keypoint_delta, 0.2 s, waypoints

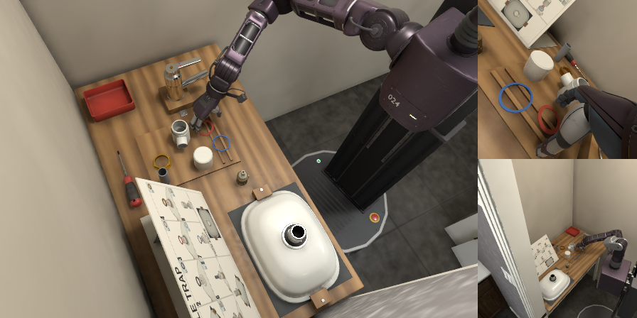R -43 975 609, 7 100 5, -79 8 -61, 74, tips 13 -4 105, 20 83 105, 5 83 106, -8 34 55, -18 33 50. Camera 1021, 5 90 44, 100 -6 0

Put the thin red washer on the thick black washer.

R496505498496499498503499504t500500500i500500500m500500499r500499500l500500500
